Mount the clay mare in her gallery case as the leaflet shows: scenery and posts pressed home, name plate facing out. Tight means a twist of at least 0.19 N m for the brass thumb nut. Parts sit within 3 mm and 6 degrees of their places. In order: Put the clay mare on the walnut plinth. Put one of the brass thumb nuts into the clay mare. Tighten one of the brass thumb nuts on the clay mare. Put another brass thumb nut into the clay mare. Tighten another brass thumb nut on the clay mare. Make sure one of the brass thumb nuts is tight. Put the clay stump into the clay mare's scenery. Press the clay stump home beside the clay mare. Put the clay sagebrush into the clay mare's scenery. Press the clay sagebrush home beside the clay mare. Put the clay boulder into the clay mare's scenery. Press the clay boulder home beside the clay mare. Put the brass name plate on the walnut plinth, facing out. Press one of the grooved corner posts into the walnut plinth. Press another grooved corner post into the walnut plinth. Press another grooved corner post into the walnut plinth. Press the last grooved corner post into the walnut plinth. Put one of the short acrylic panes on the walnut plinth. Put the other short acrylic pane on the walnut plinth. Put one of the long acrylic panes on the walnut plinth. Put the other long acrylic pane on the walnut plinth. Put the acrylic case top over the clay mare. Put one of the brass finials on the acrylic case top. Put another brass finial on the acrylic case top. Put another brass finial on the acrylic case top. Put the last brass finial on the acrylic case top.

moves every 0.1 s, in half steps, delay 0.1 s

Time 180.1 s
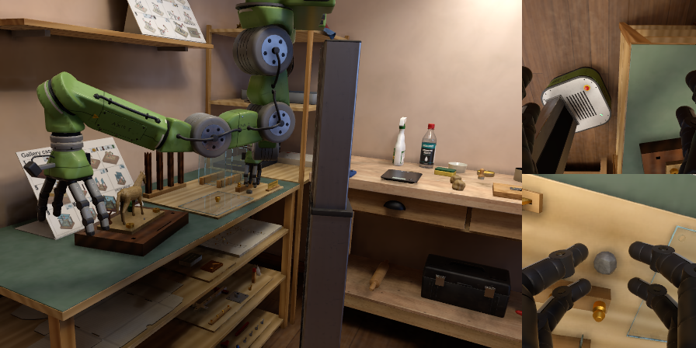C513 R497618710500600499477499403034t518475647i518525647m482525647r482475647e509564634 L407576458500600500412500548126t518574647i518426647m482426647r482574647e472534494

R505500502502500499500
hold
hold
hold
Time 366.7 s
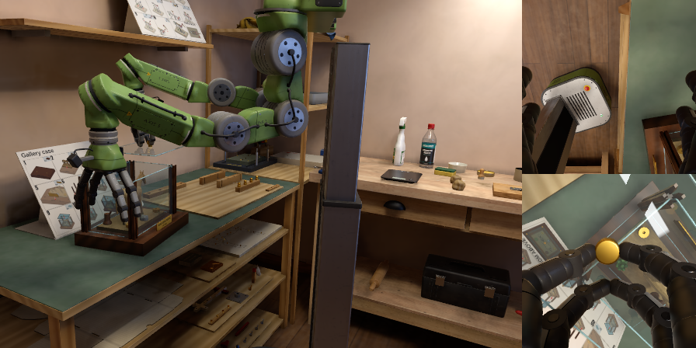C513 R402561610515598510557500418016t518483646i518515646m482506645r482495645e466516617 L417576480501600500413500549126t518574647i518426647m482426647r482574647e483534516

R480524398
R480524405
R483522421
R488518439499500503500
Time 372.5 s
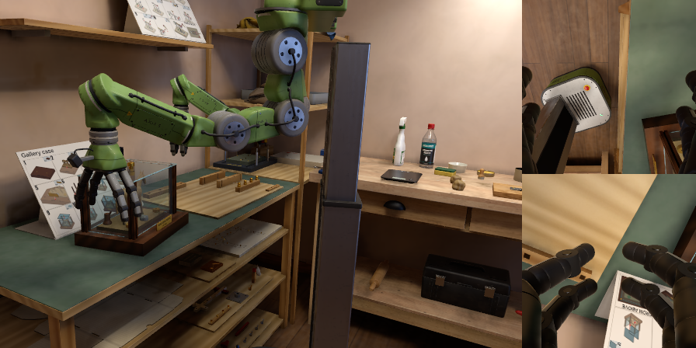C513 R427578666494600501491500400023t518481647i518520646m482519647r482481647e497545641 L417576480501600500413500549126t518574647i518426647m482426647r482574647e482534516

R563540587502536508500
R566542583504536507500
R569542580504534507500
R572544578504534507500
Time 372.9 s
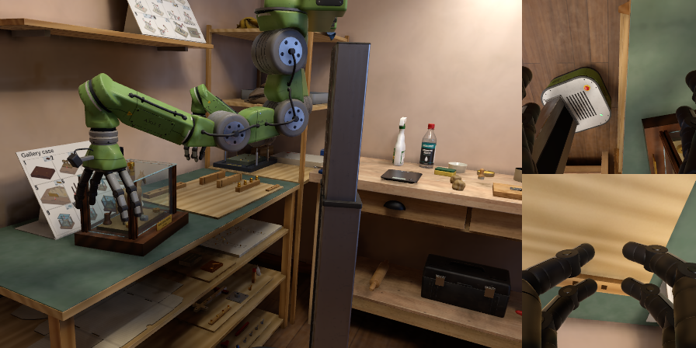C513 R438586682490599503469500405023t518481647i518520646m482519647r482481647e504552643 L417576480501600500413500549126t518574647i518426647m482426647r482574647e482534516

R573544575504532507500
R574546573504532504500
R575546570504530504500
R578548566504528504500
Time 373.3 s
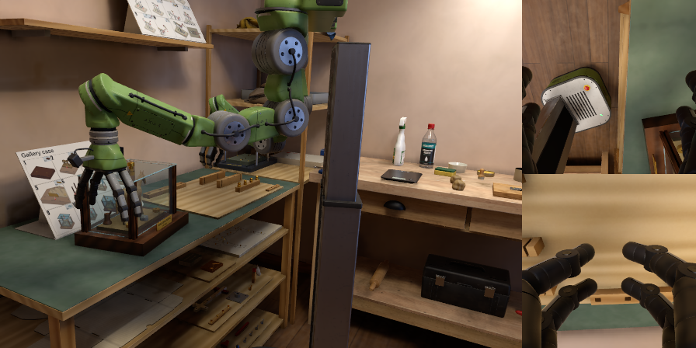C513 R453595698486599508447500415023t518481647i518520646m482519647r482481647e512559642 L418576480500600500413500549126t518574647i518426647m482426647r482574647e482534516

R579548564504526504500
R578548562505522502500
R575546556505518502500
R565540546503512501500
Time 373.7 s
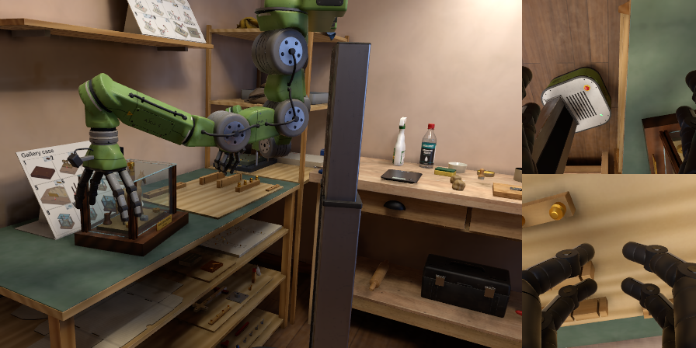C513 R469606712485598513433499425023t518481647i518520646m482519647r482481647e518562641 L418576480500600500413500549126t518574647i518426647m482426647r482574647e482534516

R551532535
R534522523502500499500
R522514513
R513506507
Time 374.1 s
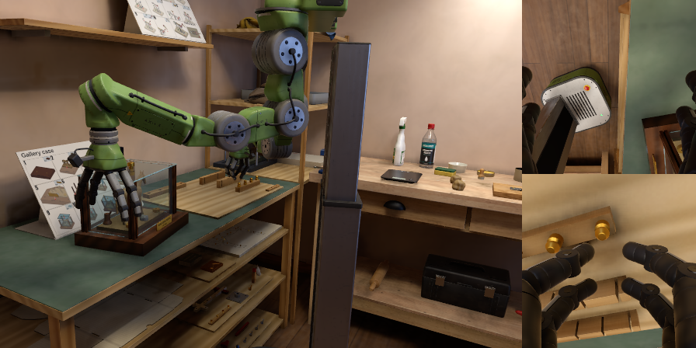C513 R478612719485598514431499428023t518481647i518520646m482519647r482481647e519563642 L418576480501600500413500549126t518574647i518426647m482426647r482574647e482534516

hold
R502498499
Re503468492
hold
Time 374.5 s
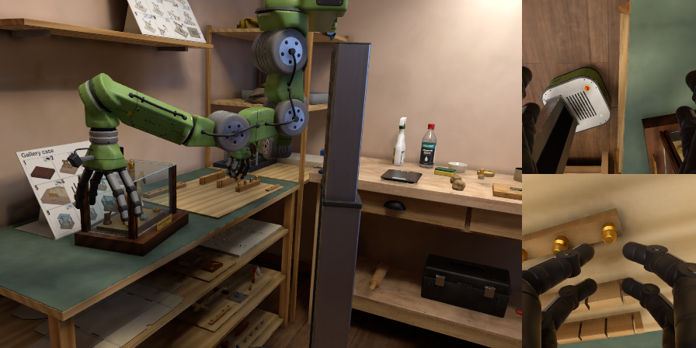C513 R479612720485598514431500428023t518481647i518520646m482519647r482481647e520563642 L417576480501600500413500549126t518574647i518426647m482426647r482574647e482534516

hold
R499500498
Re503466492
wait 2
R504514498
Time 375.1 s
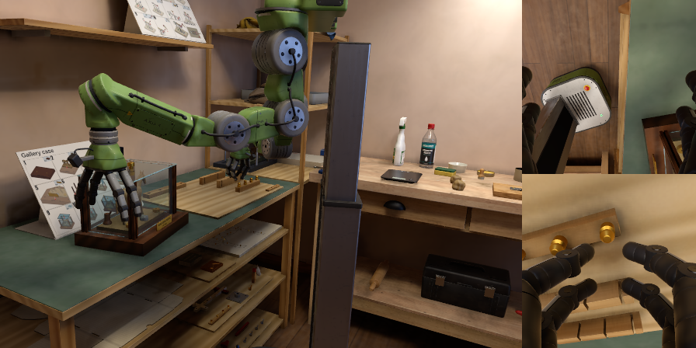C513 R478612719485598514431500428023t518481647i518520646m482519647r482481647e520563642 L417576480501600500413500549126t518574647i518426647m482426647r482574647e482534516

R504528498501500502500
R504532498
R504526500
R502514499
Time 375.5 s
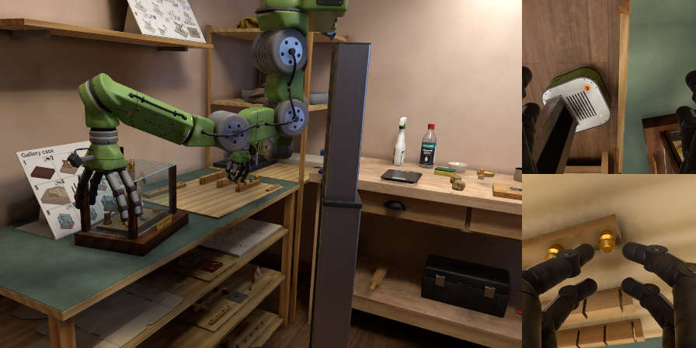C513 R479618719485598514431500428023t518481647i518520646m482519647r482481647e520564640 L417576480501600500413500549126t518574647i518426647m482426647r482574647e482534516

hold
hold
Rt500504500i500497500m500497500r500503500
R503500501t500506500i500495500m500495500r500505500
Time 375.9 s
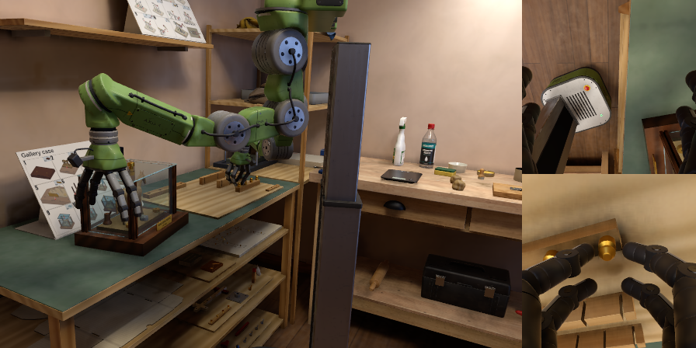C513 R479619719485598514431500428022t518481647i518519646m482519647r482481646e520564640 L417576480501600500413500549126t518574647i518426647m482426647r482574647e482534516

Rm500495500
Rt500506500i500495500m500495500r500505500
Rt500506500i500495500m500495500r500505500
Rt500501500i500495500m500495500r500505500
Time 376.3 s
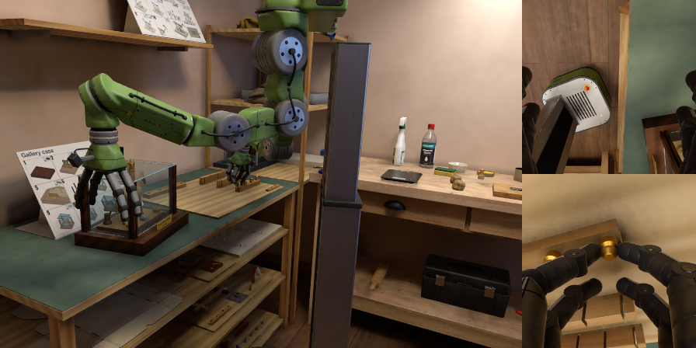C513 R479619719485598515431500428012t518487647i518515647m482514647r482486647e520564640 L417576480501600500413500549126t518574647i518426647m482426647r482574647e482534516

Ri500500499m500494500r500505500
Ri500500499m500494500r500505500
Rm500494500r500505500
Rr500505500
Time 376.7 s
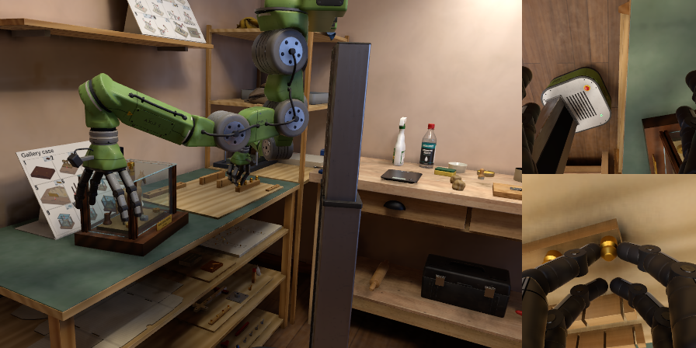C513 R479619719485598514431500428012t518487647i518514646m482507647r482492647e520564640 L417576480501600500413500549126t518574647i518426647m482426647r482574647e482534516

Rt500507498i500493498m500494497r500506497
Rt500511495i500486495m500487493r500512493
Rt501515493i500481492m500482489r500517490
hold
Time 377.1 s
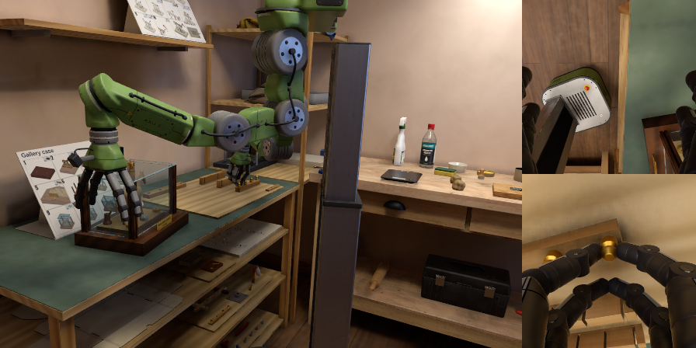C513 R479619719485598515431500428008t518489647i518513646m482505646r482494646e520564640 L417576480501600500413500549126t518574647i518426647m482426647r482574647e482534516

Rm500483491
Rt500513494
Ri500482492
R501496497
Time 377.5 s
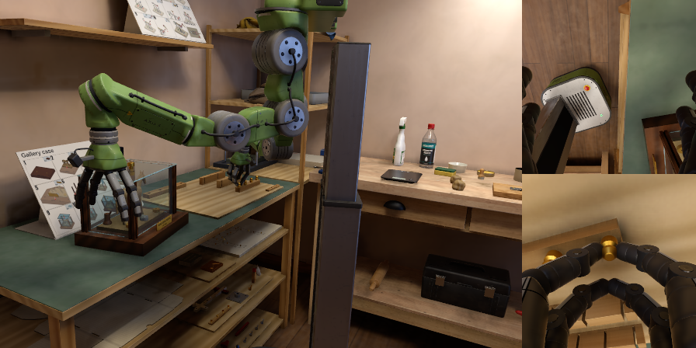C513 R479619719485598515431500428008t519489646i518513646m482504646r482494646e520564640 L417576480501600500413500549126t518574647i518426647m482426647r482574647e482534516

R502480499
R501466497
R494462492500502500500
R485468483
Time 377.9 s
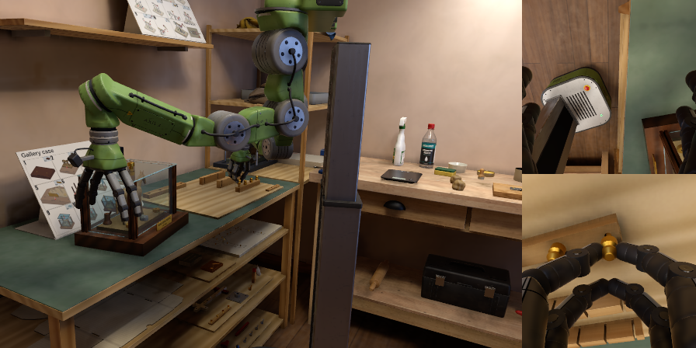C513 R478614719485598515431500428008t519489646i518513646m482504646r482494646e520564640 L417576480501600500413500549126t518574647i518426647m482426647r482574647e482534516

R469468464
R451464446
R437458433500498500500
R433456424498496501500
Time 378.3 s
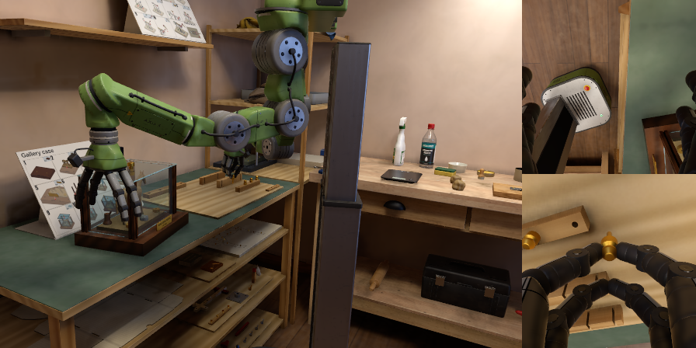C513 R469606708485598515431501428008t519489646i518513646m482504646r482494646e520563637 L417576480501600500413500549126t518574647i518426647m482426647r482574647e482534516

R431454420498496501500
R433454419498496501500
R435454419
R436452420498496501500
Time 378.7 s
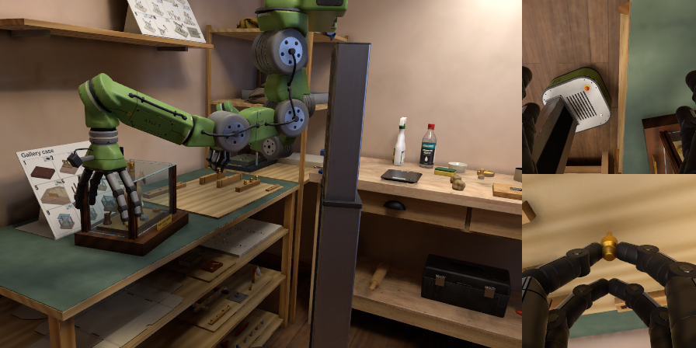C513 R455597691485598515432501426008t519489646i518513646m482504646r482494646e520562635 L417576480501600500413500549126t518574647i518426647m482426647r482574647e482534516

R437452418497496499500
R438452417497496499500
R440450416498494501500i501482492
R444450414498494501500i501482492
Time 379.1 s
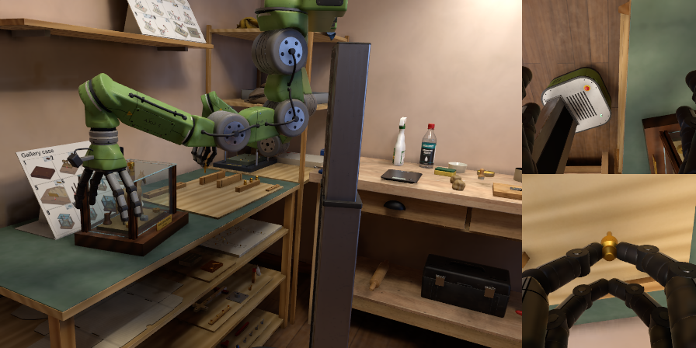C513 R443588676485598514434501425008t519489646i518513646m482504646r482494646e516560636 L417576480501600500413500549126t518574647i518426647m482426647r482574647e482534516

R448450414i501482492
R452450412497496499500i502482492
R454448409497494499500i502482492
R456450408500494500500i502482492
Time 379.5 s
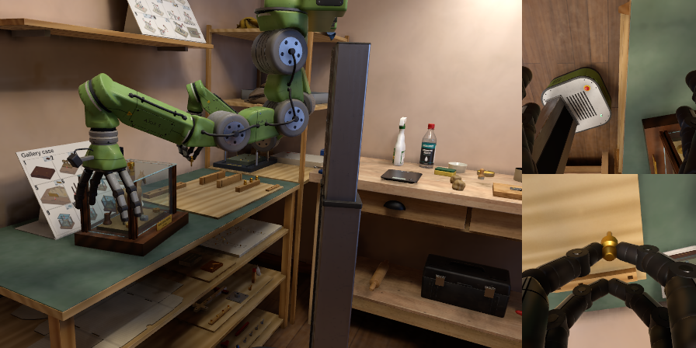C513 R433578657485598513437501423008t519489646i518513646m482504646r482494646e509555635 L417576480501600500413500549126t518574647i518426647m482426647r482574647e482534516

R460450406500494500500i502482492
R463452404498494501500i502482492
R467454402498494501500i502482492
R471456401t499513495i502482492
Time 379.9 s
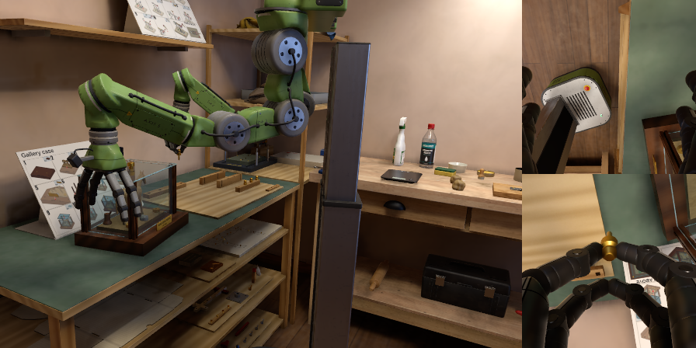C513 R424568637485598513440502420008t519489646i518513646m482504646r482494646e501547631 L417576480501600500413500549126t518574647i518426647m482426647r482574647e482534516

R473460397498494501500i502482492
R474466394499494503500i502482492
R476472394499494503500i502482492
R478476393498494501500i502482492
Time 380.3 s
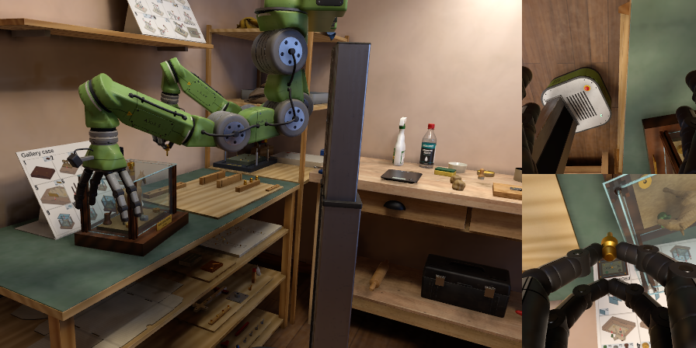C513 R419560615484598513442502418008t518489647i518513646m482504646r482494646e495537624 L417576480501600500413500549126t518574647i518426647m482426647r482574647e482534516

R480482392496494502500i502482492
R481490391i502482492
R481498391499496503500i502482492
R480502389499494503500i502482492
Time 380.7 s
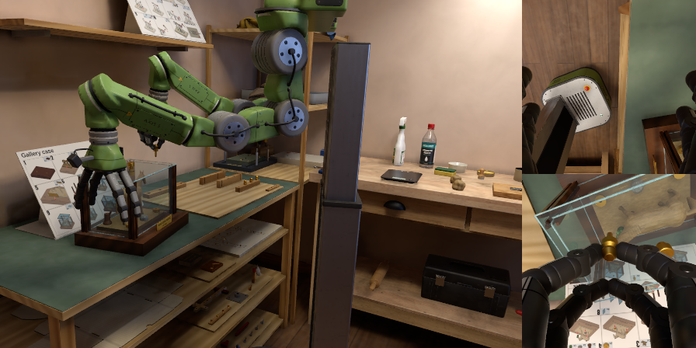C513 R414558591483598512445501417008t518489647i518513646m482504646r482494646e488532615 L417576480501600500413500549126t518574647i518426647m482426647r482574647e482534516

R480506389496494502500i502482492
R482512393496496502500i502482492
R483516394496496502500i502482492
R484518401i502482492
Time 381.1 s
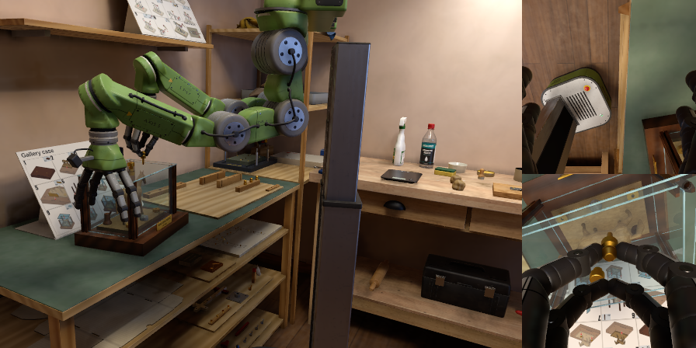C513 R410560568483598512448501415008t518489647i518513646m482504646r482494646e480531602 L417576480500600500413500549126t518574647i518426647m482426647r482574647e482534516

R488516417497496504500i502482492
R492514435i502482492
R495510458i502482492
R497506477498498501500i502482492
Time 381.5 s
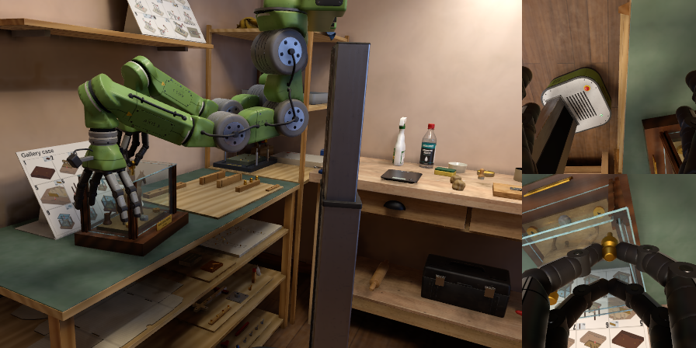C513 R408563551482598511449501414008t518489647i518513646m482504646r482494646e475531591 L417576480501600500413500549126t518574647i518426647m482426647r482574647e483534516

R501502493i502482492
Ri502482492
R502500504498500501500i502482492
Ri502482492
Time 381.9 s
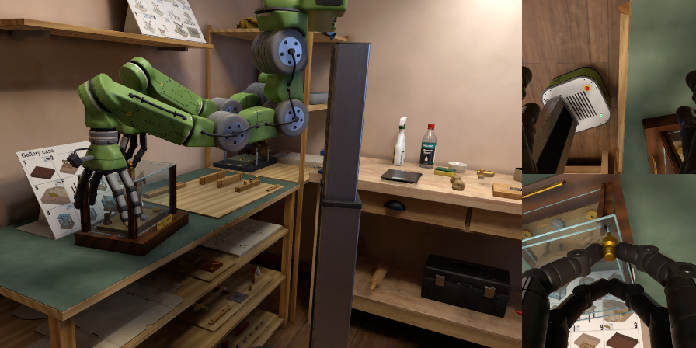C513 R408564549482598511450500413008t518489647i518513646m482504646r482494646e474530589 L417576480501600500413500549126t518574647i518426647m482426647r482574647e483534516

Ri502482492
Ri502482492
Ri502482492
Ri502482492
R504496504i502482492
Ri502482492
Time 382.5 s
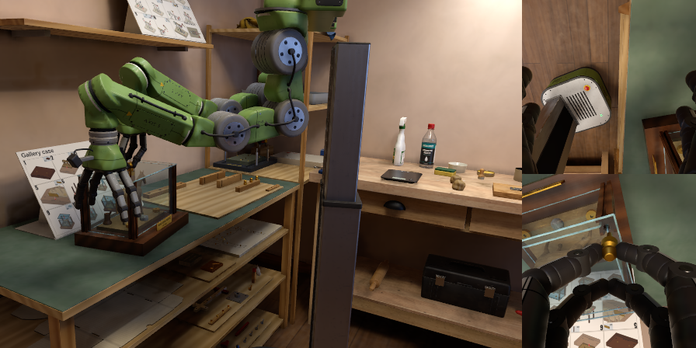C513 R408564549482598510450500413008t518489647i518513646m482504646r482494646e474530589 L417576480501600500413500549126t518574647i518426647m482426647r482574647e483534516

Ri501482492
Ri501482492
Ri501482492
R504502503i501482492
R504506504498500496500i501482492
R506508504497500495500i501482492
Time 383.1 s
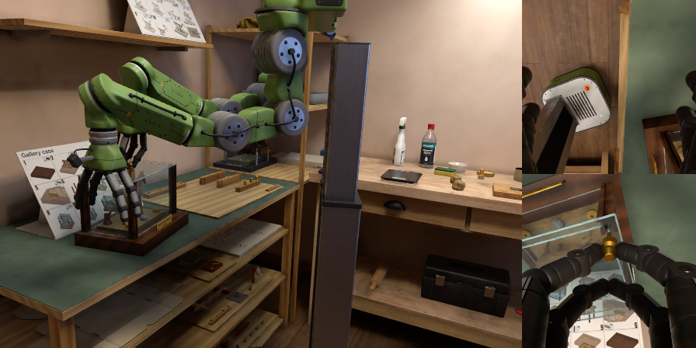C513 R408564549482598510450500413008t518489647i518513646m482504646r482494646e474531589 L417576480501600500413500549126t518574647i518426647m482426647r482574647e483534516

R504508503i501482492
R504510503499500498500i501482492
R504510503
R504510503
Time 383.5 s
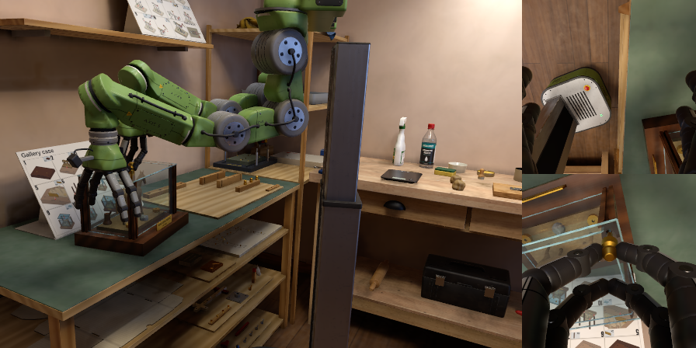C513 R408566549484598509450500413008t518489647i518513646m482504646r482494646e474531589 L417576480501600500413500549126t518574647i518426647m482426647r482574647e483534516

R504508503
R504508503
R504510503
R504510503
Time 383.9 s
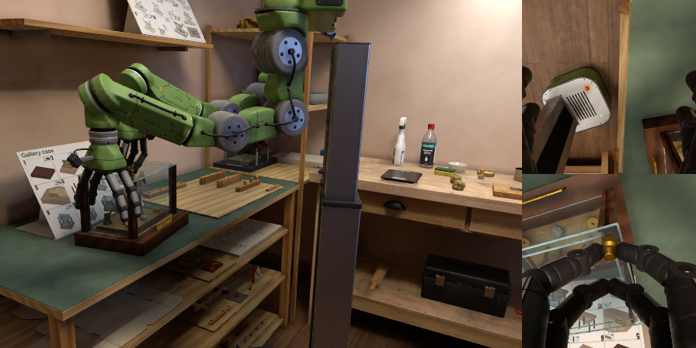C513 R408569549485598509450500413008t518489647i518513646m482504646r482494646e474533590 L417576480501600500413500549126t518574647i518426647m482426647r482574647e483534516

R502508504
R502508504t501511495i501484493m500486493r500514493
R503504501t500505498i500493497m500494497r500506497
Rt500499500i500501500m500501500r500499500
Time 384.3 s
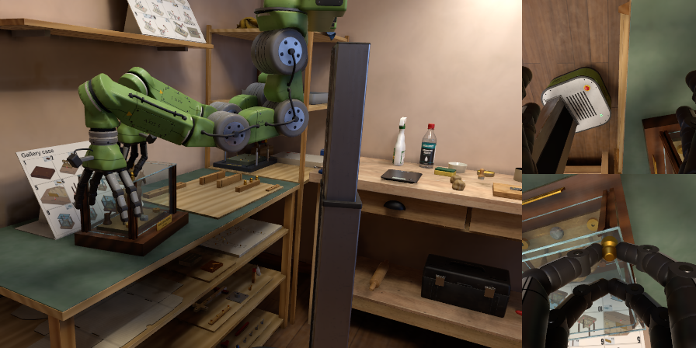C513 R408571549485598509450500413008t518489647i518513646m482505646r482494646e475534590 L417576480501600500413500549126t518574647i518426647m482426647r482574647e483534516

Ri500501500r500499500
R504500503t500498500i500501500m500501500r500498500
Rt500498500i500502500m500502500r500498500
Rt500496500i500504500m500505500r500495500
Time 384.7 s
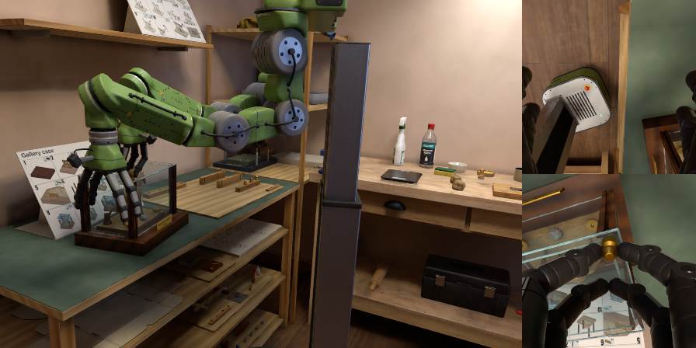C513 R408571549485598509450500413012t518487647i518515646m482507646r482491646e475534590 L417576480501600500413500549126t518574647i518426647m482426647r482574647e483534516

Rt500494499i500507500m500510500r500492500
Rt500497499i500505500
Ri500501500
Ri500498500m500503500
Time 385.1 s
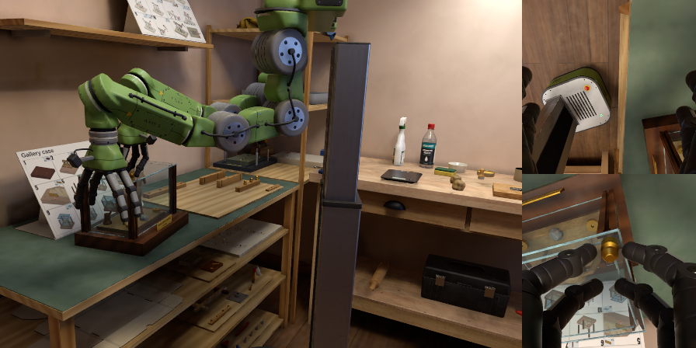C513 R408572549485598509450500413022t518482646i518520646m482514646r482485646e475534590 L417576480501600500413500549126t518574647i518426647m482426647r482574647e483534516

Ri500497500
hold
hold
R504482503
R503468505t501498500i500502500m500503500r500497500
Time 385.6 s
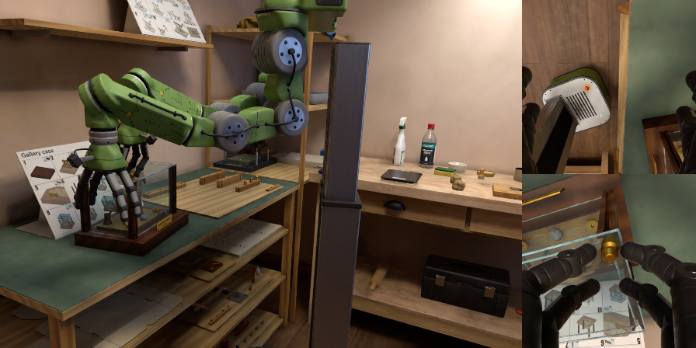C513 R408572549485598509450500413020t518482646i518518646m482517646r482483646e475534590 L417576480501600500413500549126t518574647i518426647m482426647r482574647e483534516

R498462523
R495466549
R496468578
R498470599
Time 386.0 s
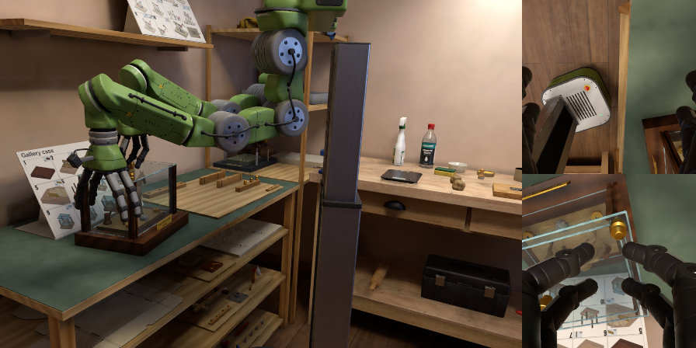C513 R407565553484598509450500413023t519480646i518519646m482519646r482481646e474532592 L417576480501600500413500549126t518574647i518426647m482426647r482574647e483534516

R500476612
R504484616
R509494616502502499500
R511502615502504499500
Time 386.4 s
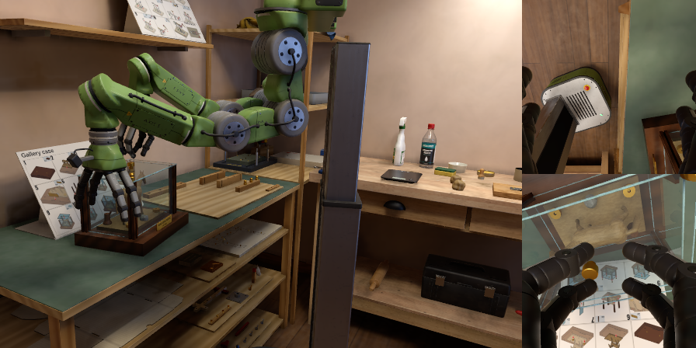C513 R406560575484598508450499413023t519480646i518520647m482520646r482480646e477533604 L417576480501600500413500549126t518574647i518426647m482426647r482574647e482534516

R515508615503506501500
R517514615504508500500
R520518615504510500500
R521520615503510501500
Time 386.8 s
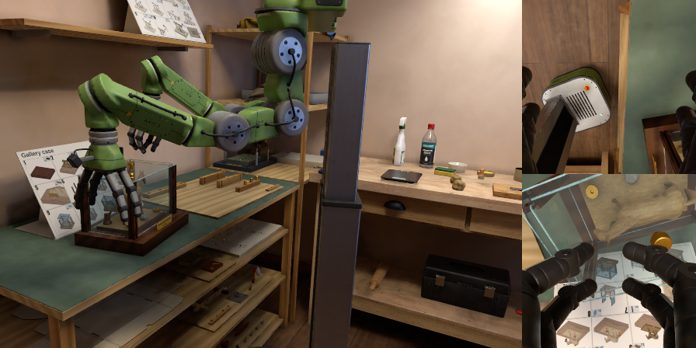C513 R408562599484598510447500415023t519480646i518520647m482520646r482480646e483537616 L417576480501600500413500549126t518574647i518426647m482426647r482574647e482534516

R525524613503510501500
R529526611503512501500
R532528609503512501500
R534530608503512501500
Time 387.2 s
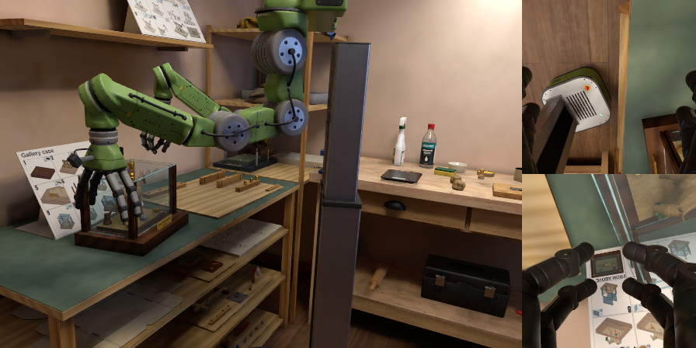C513 R413566622483598512441500419023t519480646i518520647m482520646r482480646e489543625 L417576480501600500413500549126t518574647i518426647m482426647r482574647e482534516

R536532607504512503500
R538532604504514503500
R542532602505514502500
R545532603505514502500
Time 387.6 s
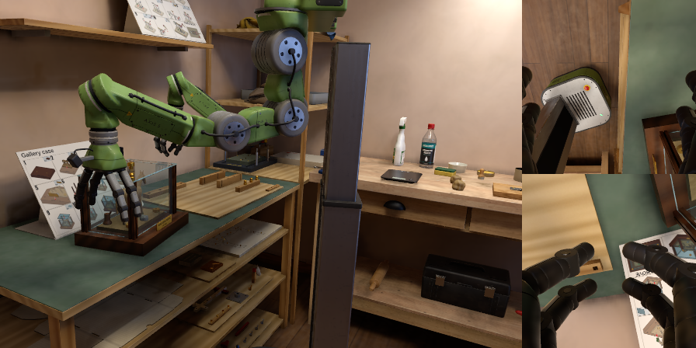C513 R419573644483597514434500425023t519480646i518520647m482520646r482480646e497550632 L417576480501600500413500549126t518574647i518426647m482426647r482574647e482534516

R548534601504514503500
R551536598504514503500
R554536594504514503500
R555536593504514503500
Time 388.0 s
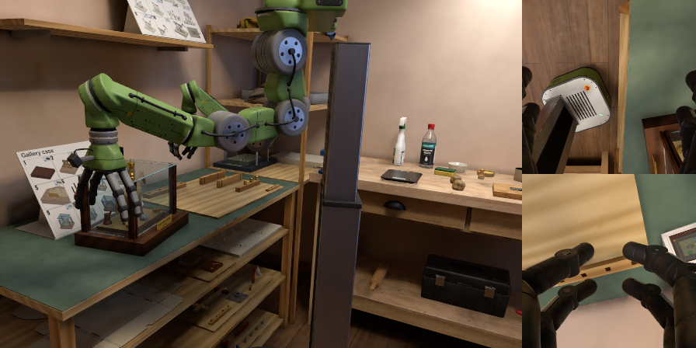C513 R428580665483597518427500432023t519480646i518520647m482520646r482480646e505556636 L417576480501600500413500549126t518574647i518426647m482426647r482574647e482534516

R559534591504514503500
R563536590505514502500
R567536585505514502500
R571536583505512502500
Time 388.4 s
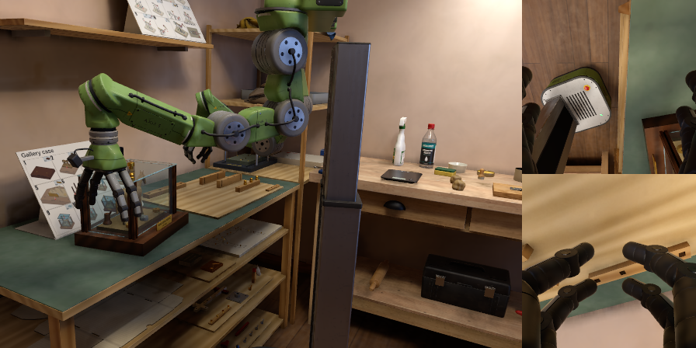C513 R441589687483596522420499440023t519480646i518520647m482520646r482480646e514561638 L417576480501600500413500549126t518574647i518426647m482426647r482574647e482534516

R572538582503512501500
R573538580503510501500
R577536578504508500500
R578536575504506500500
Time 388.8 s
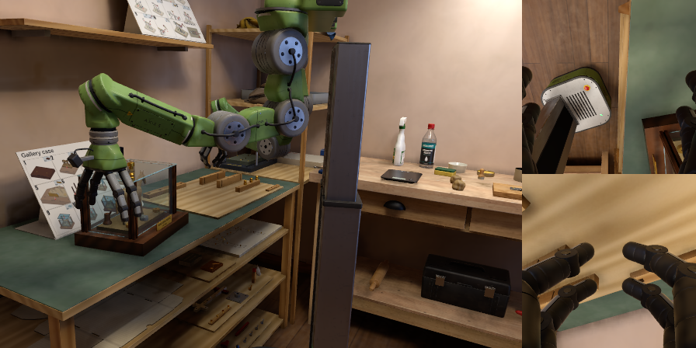C513 R454596702483596524416499446023t519480646i518520647m482520646r482480646e517563638 L418576480500600500413500549126t518574647i518426647m482426647r482574647e482534516

R580538574
R580538572
R581536569
R579536564
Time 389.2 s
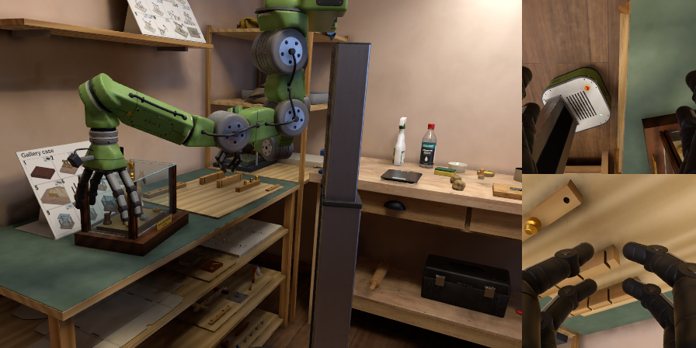C513 R470604718484595526415499448023t519480646i518520647m482520646r482480646e520564639 L417576480501600500413500549126t518574647i518426647m482426647r482574647e482534516

R567530554
R554524540
R536518527
R523512515
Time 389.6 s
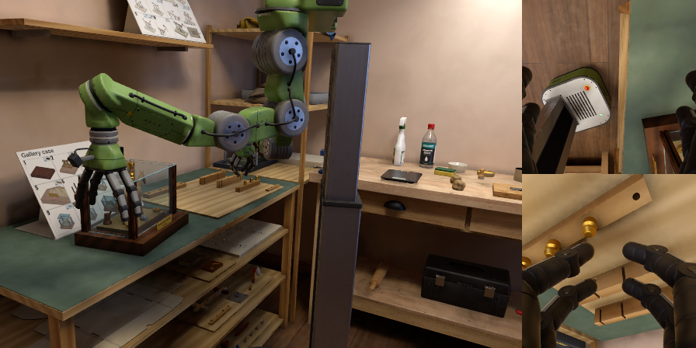C513 R485611731484595526415500448023t519480646i518520647m482520646r482480646e520564643 L418576480500600500413500549126t518574647i518426647m482426647r482574647e482534516

R512506505
hold
hold
hold
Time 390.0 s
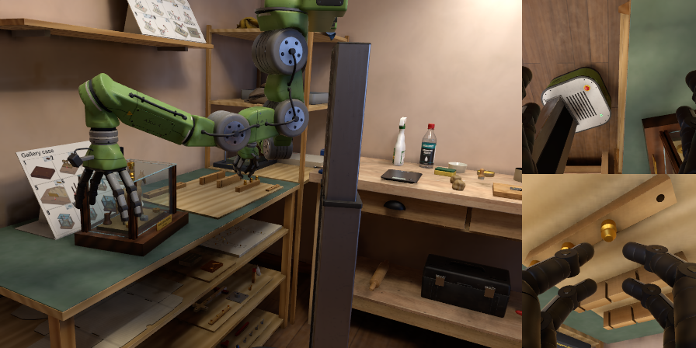C513 R486612732484595526415500448023t519480646i518520647m482520646r482480646e521564643 L417576480501600500413500549126t518574647i518426647m482426647r482574647e482534516

Re500468500
Re500468500
R499500498
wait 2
R502498499
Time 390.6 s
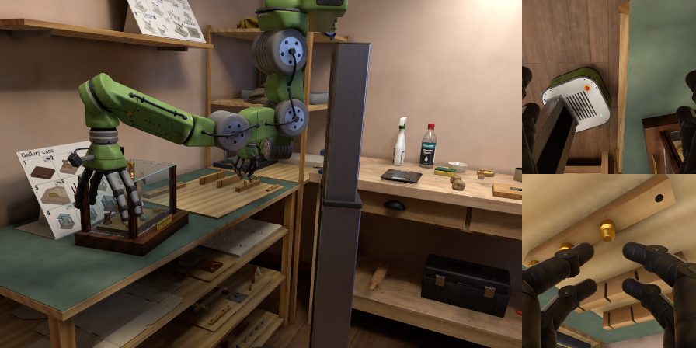C513 R486612732484595527414500448023t519480646i518520647m482520646r482480646e521564643 L417576480501600500413500549126t518574647i518426647m482426647r482574647e482534516

Re500468500
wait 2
R502514499
R503528501
R504532498
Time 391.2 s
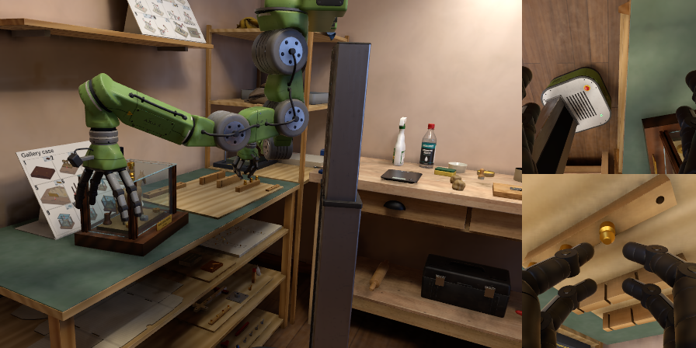C513 R486614732484595527415500448023t519480646i518520647m482520646r482480646e521565643 L417576480501600500413500549126t518574647i518426647m482426647r482574647e482534516

R504526498
R502514499
hold
hold
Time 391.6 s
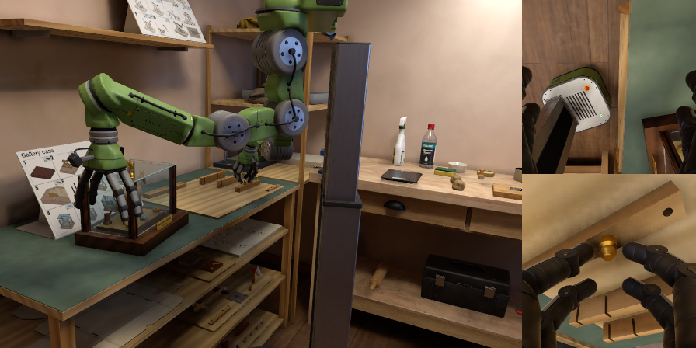C513 R486619732484595527415500448023t519480646i518520647m482520646r482480646e521565642 L417576480501600500413500549126t518574647i518426647m482426647r482574647e482534516

Rt500502500i500497500m500498500r500502500
Rt500504500i500495500m500496500r500504500
hold
Rt500504500i500495500m500496500r500504500
Rt500504500i500495500m500496500r500504500
Rt500504500i500495500m500496500r500504500
